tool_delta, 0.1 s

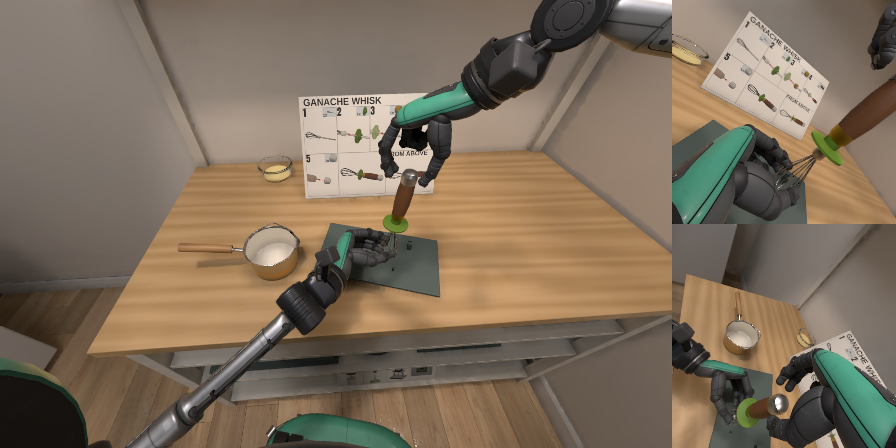R 111 225 329, -2 100 -2, -81 0 59, 38, tips 14 20 124, 24 74 126, 6 73 125, -10 40 66, -21 39 60. L 99 403 324, 93 25 25, 26 0 -97, 21, tips 15 -26 124, 21 -61 125, 4 -63 126, -12 -57 121, -28 -59 109. Base. Head 9 41. Camera 522, -1 72 70, 100 1 0

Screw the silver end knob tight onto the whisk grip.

R500500501500501449501t500500500r500500500l500500500 L500500500500500500485t500474492i499512496m500515492r500500500l500500500 B500500500
